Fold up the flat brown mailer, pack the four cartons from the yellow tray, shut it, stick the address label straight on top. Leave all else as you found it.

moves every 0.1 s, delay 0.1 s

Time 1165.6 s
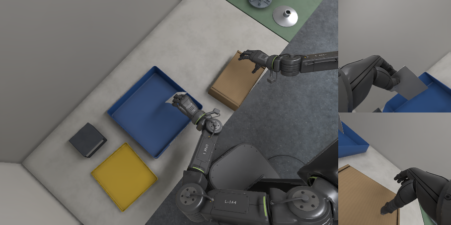C573 R596743381478597512427476564075t513495605i518583605m503583605r489583602l476583588e698691363 L517735336448570550550572451000t512465603i517458605m503457605r490462600l476460592e529693235

B492429522
B492428522
B492428522
B492428521
B492429521
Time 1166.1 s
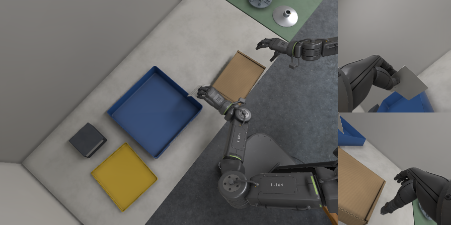C573 R618743397477597510423476559075t513495605i518583605m503583605r489583602l476583588e720691386 L543734345445570546553572455000t512465603i517458605m503457605r490462600l476460592e563693246

B492431521
Lt503487495 B493433521
B493435520
B493438518
B493442517
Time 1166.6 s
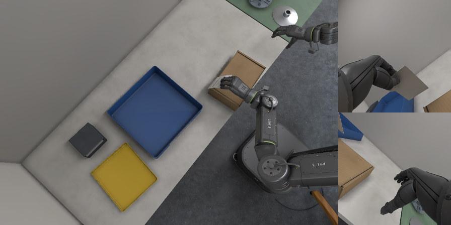C573 R638743413476597508418475552075t513495605i518583605m503583605r489583602l476583588e741691410 L567734356441570541556572459000t513466603i517459605m503457604r490462600l476460592e594693259

B494447516
B494452515
B494456513
B495461511
B496468510
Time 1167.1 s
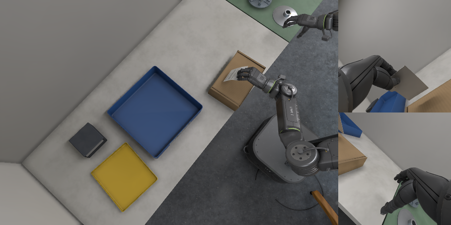C573 R652743427476597507416476548075t513495605i518583605m503583605r489583602l476583588e755691430 L584734366439570538559572462000t513466603i517459605m503457604r490462600l476460592e617693270

B497474508
B498480506
B498486504
B499493502
hold
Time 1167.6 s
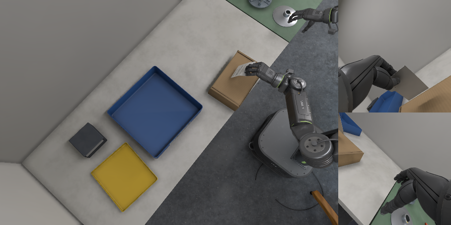C573 R659743434476597506414476546075t513495605i518583605m503583605r489583602l476583588e761691439 L593734371438570536560572464000t513466603i517459605m503457604r490462600l476460592e628692276

hold
hold
hold
hold
L501500501
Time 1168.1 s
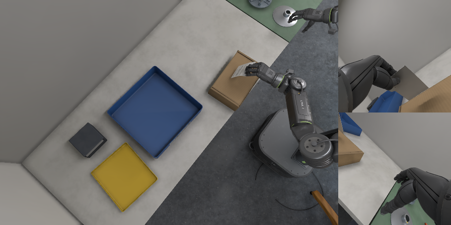C573 R659743434476597506414476545075t513495605i518583605m503583605r489583602l476583588e762691439 L592735371438570536560572464000t513466603i517459605m503457604r490462600l476460592e628693276

L494505504500501500500
L488510508501503500500
L484515510
L486516510501503500500
L491516506
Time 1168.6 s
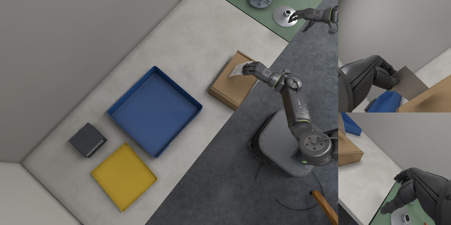C573 R659743434476597506414476545075t513495605i518583605m503583605r489583602l476583588e762691440 L589737373439569538559572463000t513466603i517459605m503457604r490462600l476460592e628694278

L498515502
L507515495501501501500
L514517490502500502500
L518519486503500503500t502488495i499516491m500505497
L519522486503500503500e509511498
